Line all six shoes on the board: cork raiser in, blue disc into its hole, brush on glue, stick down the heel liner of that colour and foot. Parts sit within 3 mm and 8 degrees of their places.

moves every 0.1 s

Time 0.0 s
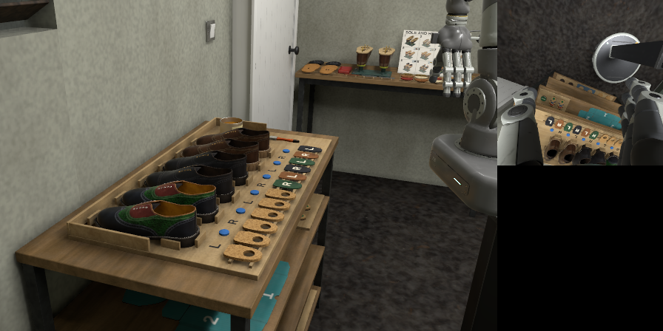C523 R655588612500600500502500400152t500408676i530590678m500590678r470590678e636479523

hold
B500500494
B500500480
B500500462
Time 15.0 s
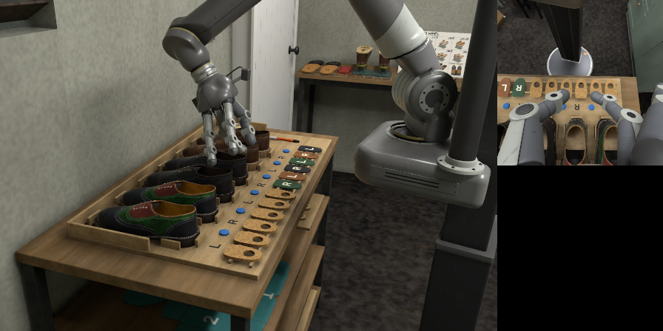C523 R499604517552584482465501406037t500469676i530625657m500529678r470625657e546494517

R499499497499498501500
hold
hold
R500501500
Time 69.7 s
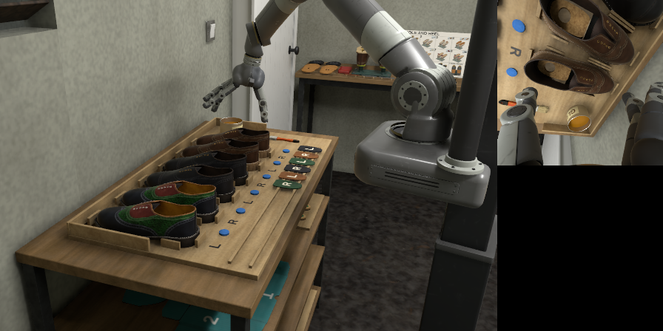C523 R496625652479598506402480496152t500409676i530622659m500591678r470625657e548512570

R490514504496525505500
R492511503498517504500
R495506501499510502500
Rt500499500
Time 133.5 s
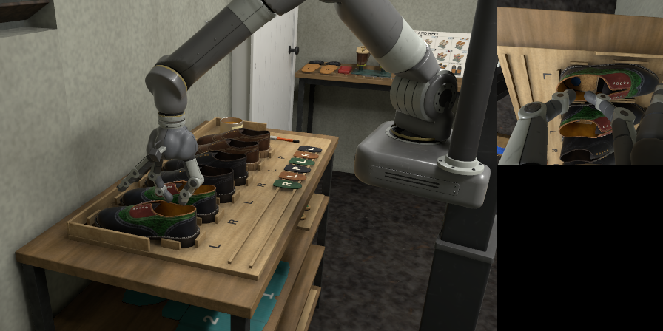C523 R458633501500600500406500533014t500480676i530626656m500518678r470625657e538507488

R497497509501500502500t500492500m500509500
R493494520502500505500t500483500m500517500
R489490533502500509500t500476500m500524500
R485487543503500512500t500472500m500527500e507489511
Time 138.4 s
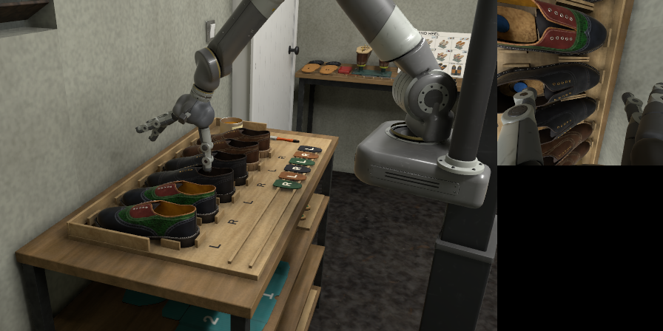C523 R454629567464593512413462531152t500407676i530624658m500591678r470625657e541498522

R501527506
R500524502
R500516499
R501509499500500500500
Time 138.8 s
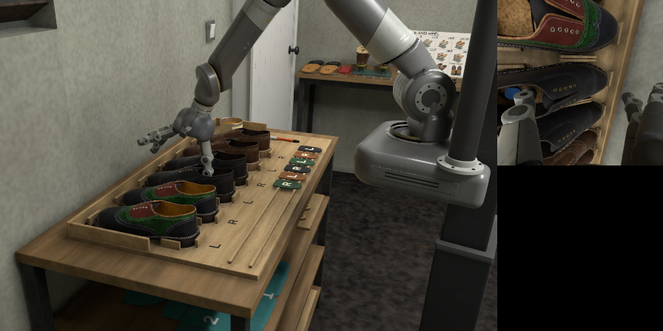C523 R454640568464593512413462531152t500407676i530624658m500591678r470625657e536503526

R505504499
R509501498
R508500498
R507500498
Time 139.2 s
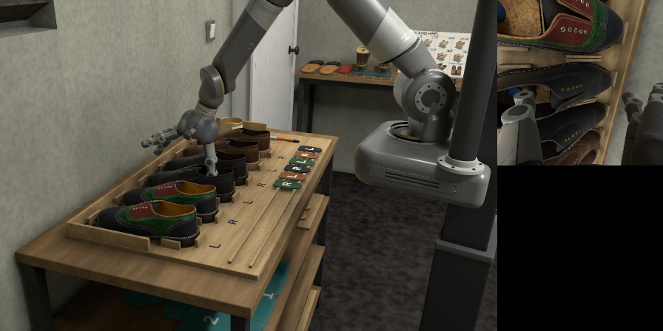C523 R457641568464593513413462531152t500407676i530624658m500591678r470625657e537502527

R504500499
R503498499
R500487500
R497477501
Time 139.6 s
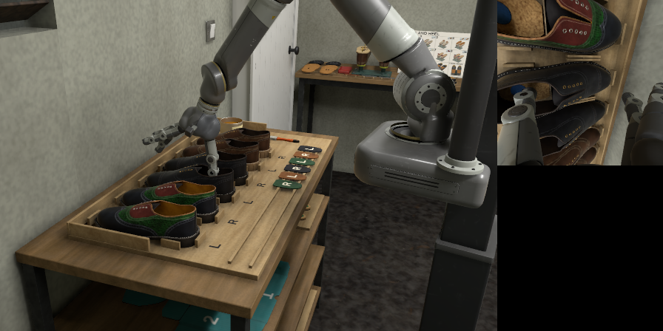C523 R457637567464593512413462531152t500407676i530624658m500591678r470625657e539500526

R495476502
R495481502
R496489502
hold
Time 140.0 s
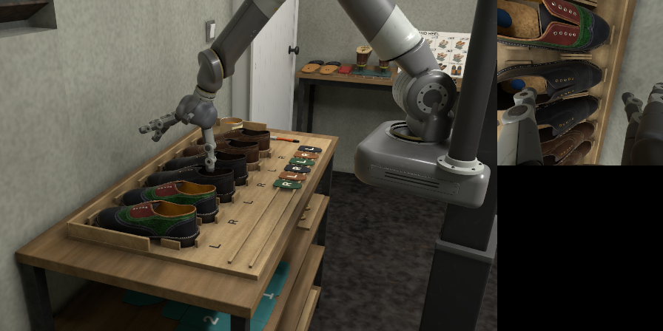C523 R455630568464593512413462531152t500407676i530624658m500591678r470625657e542497523

hold
hold
hold
R502493504
R504487510
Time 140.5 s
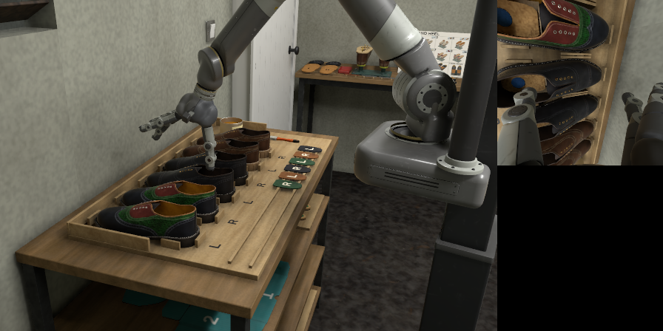C523 R456628569464593512413462531152t500407676i530624658m500591678r470625657e542497523

R508487524
R512492537
R514497545
R515499548
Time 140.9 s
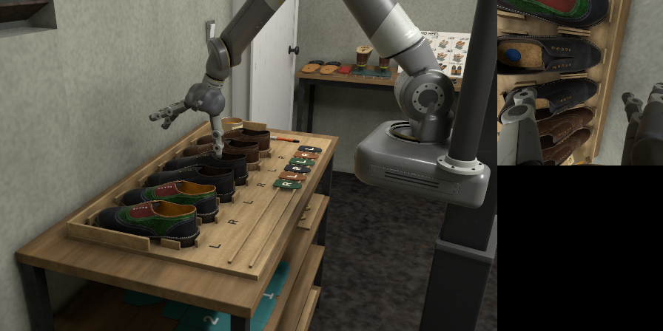C523 R461625586465593513413462531152t500407676i530624658m500591678r470625657e545496531

R516499550e503504527
R516499550
R516500550
R517501550
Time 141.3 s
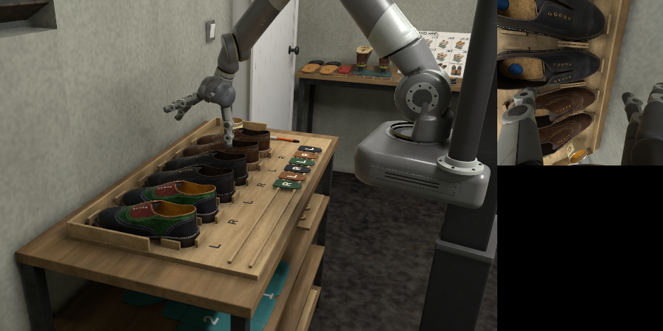C523 R468625608465593512413463531152t500407676i530624658m500591678r470625657e547498544

R516501548
R514501545
R511504534
R507507522
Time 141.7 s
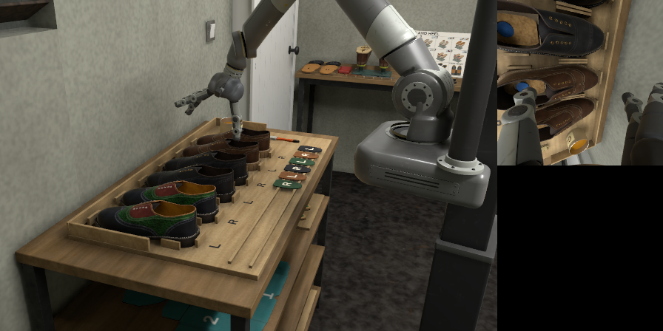C523 R474626625465593512413463531152t500407676i530624658m500591678r470625657e548501555

R503516512
R501523506
R500527502
R500525501
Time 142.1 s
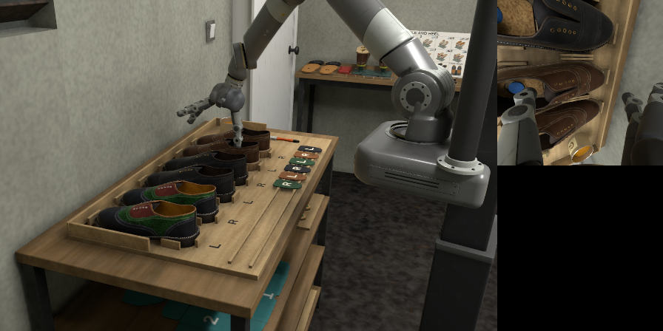C523 R475636627465593512413463531152t500407676i530624658m500591678r470625657e546506561

R500518499
R501510500
R504503498
R508500496
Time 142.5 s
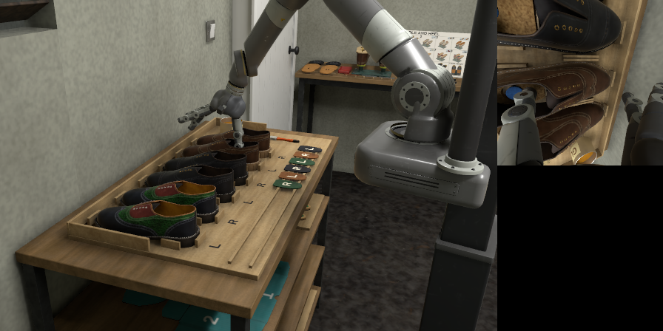C523 R475641627465593512413463531152t500407676i530624658m500591678r470625657e546509563

R508499496
R506500498e500497497
R504500499
R502499499
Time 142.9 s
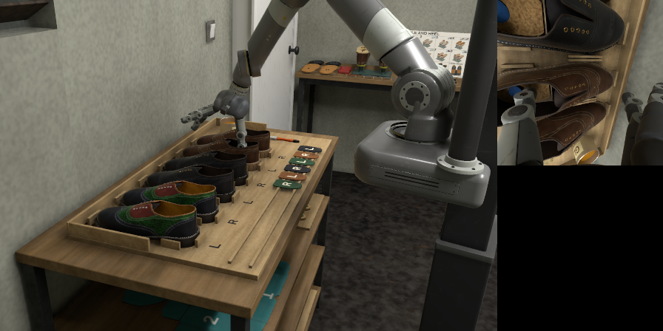C523 R478640626464593512413462531152t500407676i530624658m500591678r470625657e547507562

R500488500
R497477501
R495475501
R495481501
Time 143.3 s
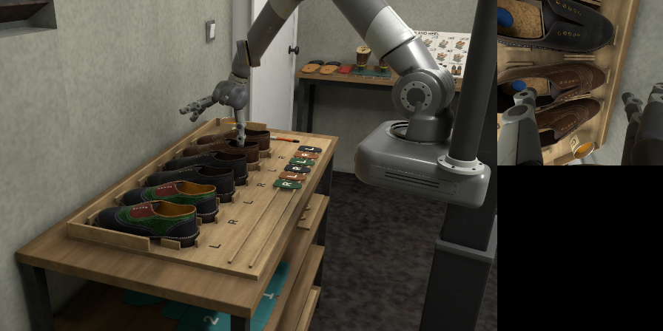C523 R477632626464593513413462531152t500407676i530624658m500591678r470625657e548504559

R497489502
hold
hold
hold
hold
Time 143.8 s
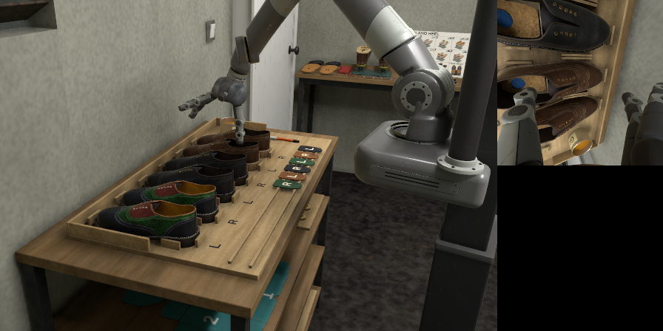C523 R476630626465593512413462531152t500407676i530624658m500591678r470625657e548503558

R501503499498500493500
R504508499495500487500
R506517500495500486500
R510526502497500489500
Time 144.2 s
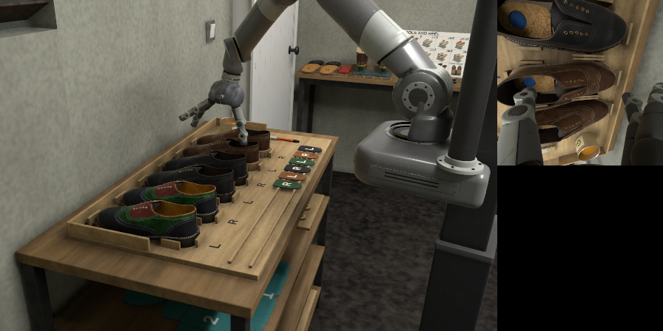C523 R479635626480598507408479533152t500407676i530624658m500591678r470625657e541509557

R509528502498500494500
R506526501
R502519500
R501511500
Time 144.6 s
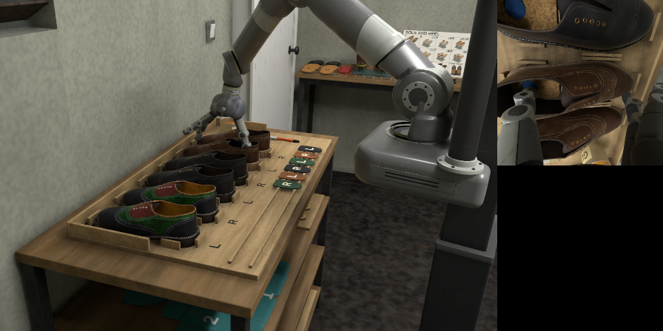C523 R481645627484599505407483533152t500407676i530624658m500591678r470625657e537515560

R500504501
R500501502
hold
hold
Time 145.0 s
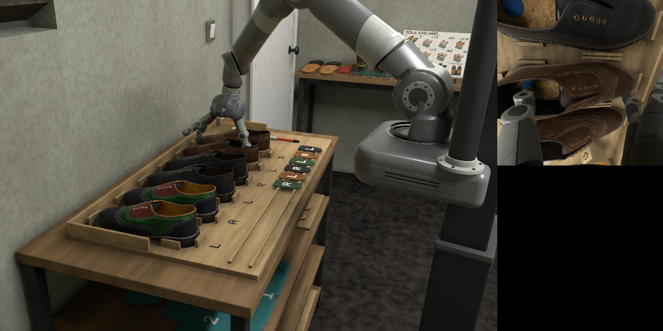C523 R481646627484599505407483533152t500407676i530624658m500591678r470625657e536516560

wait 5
Rt500501500
hold
hold
hold
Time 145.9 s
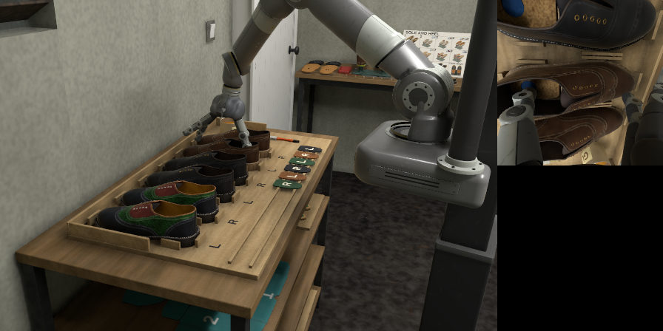C523 R481646627484599505407483533152t500407675i530624658m500591678r470625657e536516560

hold
Rt500501501
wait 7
Rt500501500
hold
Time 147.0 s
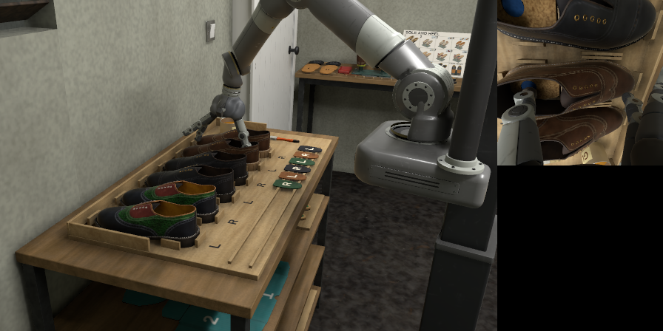C523 R481646627484599505407483533152t500407676i530624658m500591678r470625657e536516560

hold
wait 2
R499499500
R498489500501499503500
R496478500502500506500
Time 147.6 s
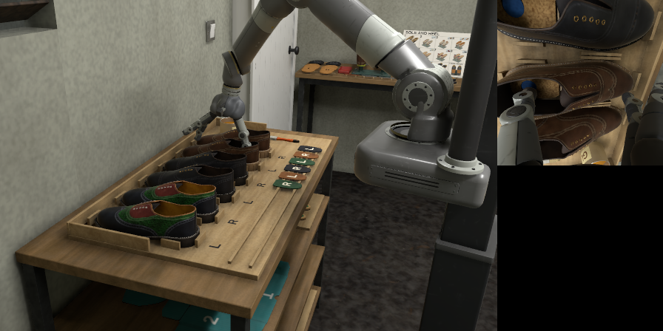C523 R481644627483598506407482533152t500407676i530624658m500591678r470625657e537515560

R494470499504500510500
R491470498505500512500
R492476498504500510500t500499500
R494484499502500507500
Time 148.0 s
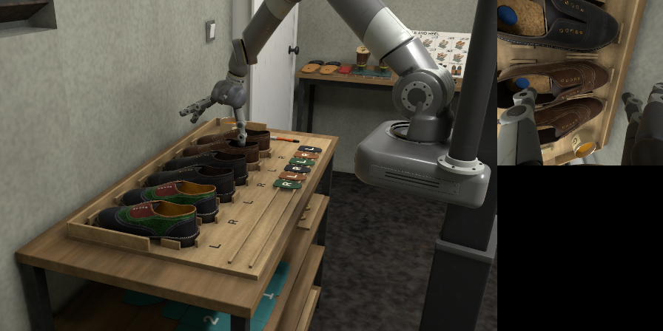C523 R477632627468594512411466531152t500407676i530624658m500591678r470625657e546505558

R496492499501500504500
R499497500500500502500t500501500
Rt500501500
hold
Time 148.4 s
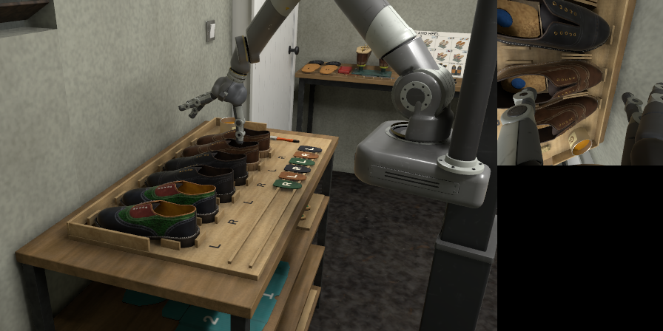C523 R476630627464593513413462531152t500408676i530624658m500591678r470625657e549503559

hold
hold
R503495509499500496500
R507491520497500493500
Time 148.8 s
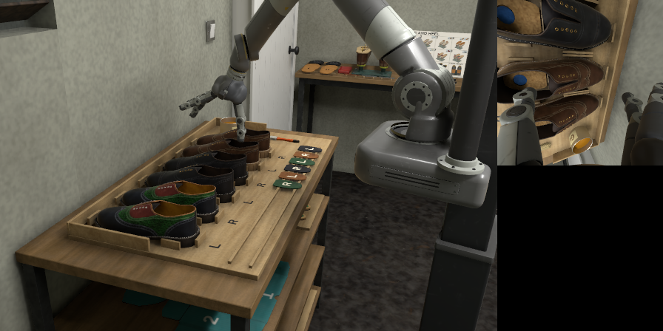C523 R477628629468594511411466531152t500408676i530624658m500591678r470625657e548503558

R513491534496500490500e486518509
R519495546496500488500
R519506548497500491500
R518516544498500495500
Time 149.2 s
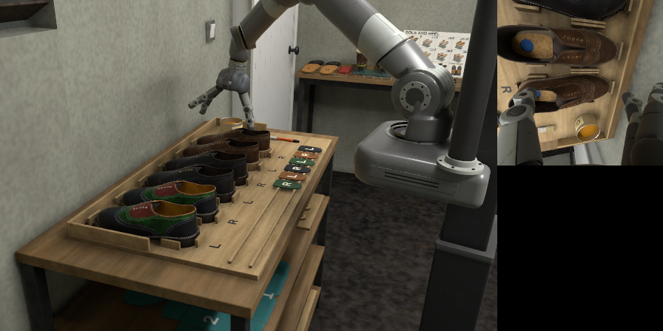C523 R485629648482598506407481533152t500408676i530624658m500591678r470625657e543514566

R514515531499500497500
R508509519
R503504508
hold
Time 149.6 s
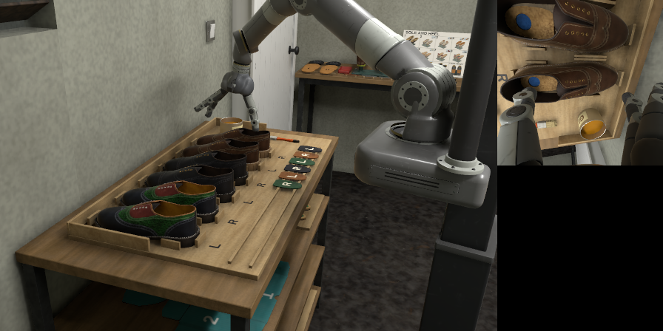C523 R489633655484599505407483533152t500408676i530624658m500591678r470625657e543521574

hold
hold
hold
hold
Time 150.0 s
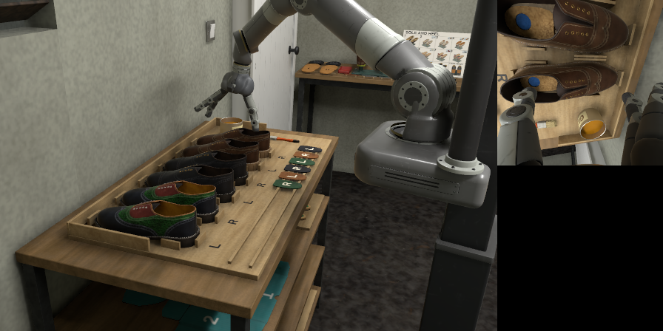C523 R489633655484598506407483533152t500408676i530624658m500591678r470625657e543521573

R506510498
R512521495
R512526496
R508525498
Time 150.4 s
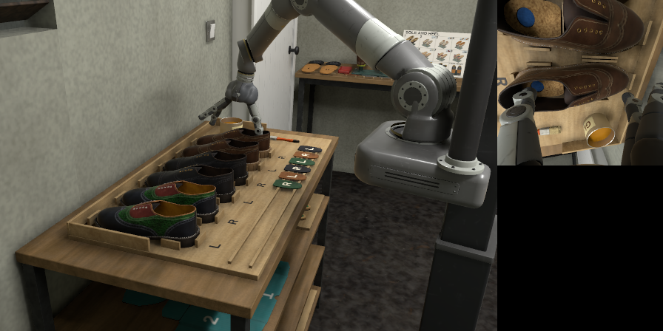C523 R493641654484598506407483533152t500408676i530624658m500591678r470625657e543521574

R504519498
R501512499
R501505500
R502501499
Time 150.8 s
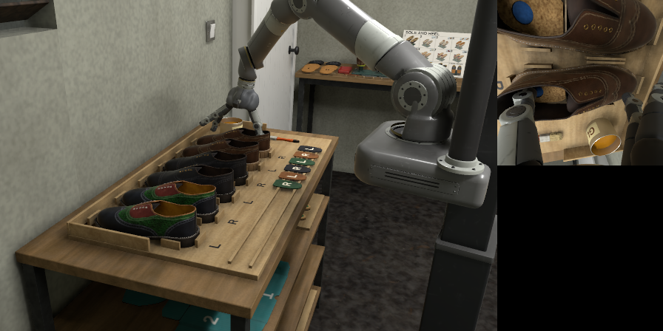C523 R493646653484599506407483533152t500407676i530624658m500591678r470625657e543524576

hold
R501501500
R501501500
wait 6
Rt500500501
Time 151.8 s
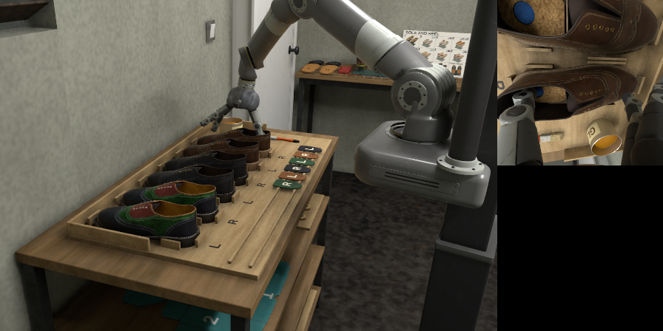C523 R494646653484599506407483533152t500407676i530624658m500591678r470625657e543523576

hold
hold
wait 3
Rt500499499
hold
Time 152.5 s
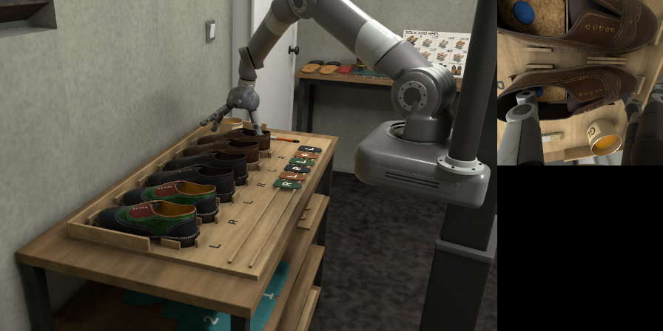C523 R494646653484599506407483533152t500408677i530624658m500591678r470625657e543523576

hold
hold
Rt500500499
hold
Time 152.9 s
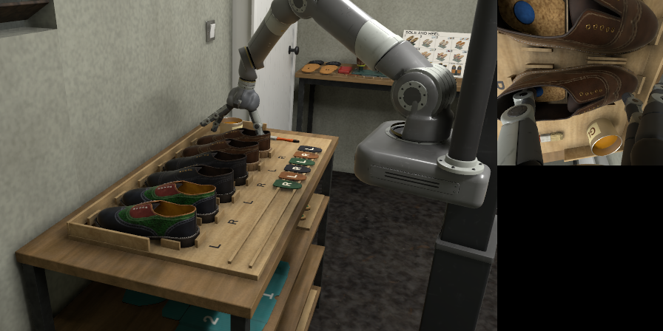C523 R494646653484599506407483533152t500407676i530624658m500591678r470625657e543523576

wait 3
Rt500501501
hold
hold
R500499500
R499492500501500501500
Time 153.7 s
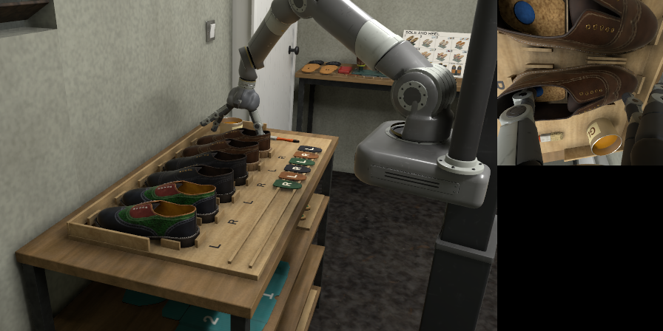C523 R494645653484599506407483533152t500407676i530624658m500591678r470625657e543523576

R497484501501500503500
R493478502502500506500
R490477504503500509500
R488478504503500510500e512485497
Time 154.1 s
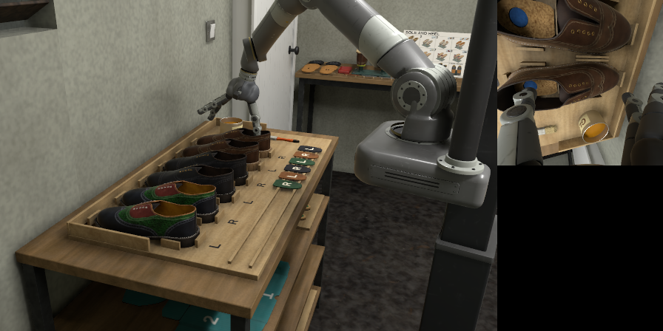C523 R491637654476597509409474532152t500407676i530624658m500591678r470625657e547517575

R489479505503500509500
R491484503503500507500
R494490502502500505500
R497495501
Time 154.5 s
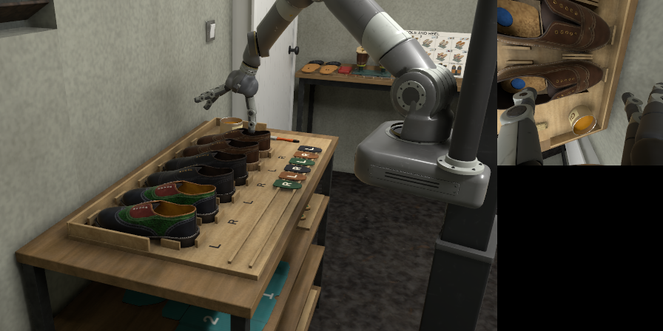C523 R487630656466593513412463531152t500408676i530624658m500591678r470625657e551513574

R499498500500500501500
hold
hold
hold
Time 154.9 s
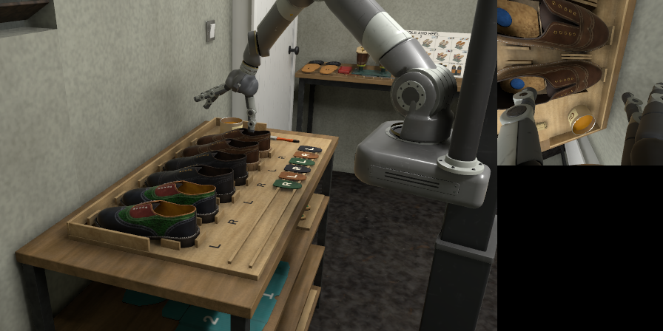C523 R486630656465593513413463531152t500407676i530624658m500591678r470625657e551513574

R501503500498500495500
R503506499496500490500
R502507499496500488500
R503508499497500490500
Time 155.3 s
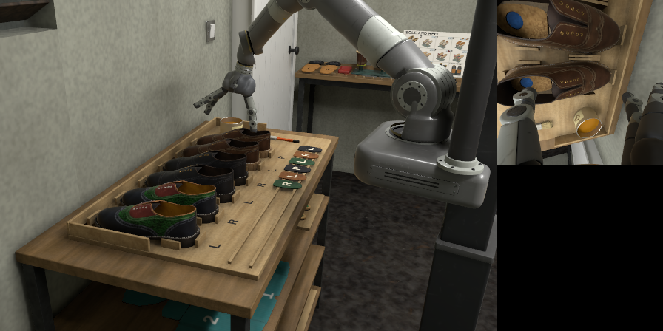C523 R487632655476597508409474532152t500408676i530624658m500591678r470625657e546517573

R506516500498500493500
R508525501498500495500
R505528501
R502524500
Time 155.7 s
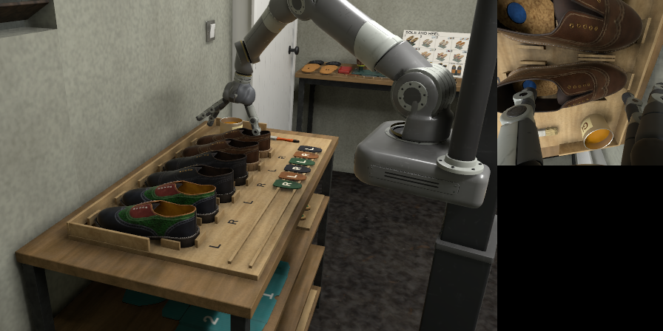C523 R490643655484599505407483533152t500408676i530624658m500591678r470625657e542524576

R501516500
R500509500
R499504501
R499501501
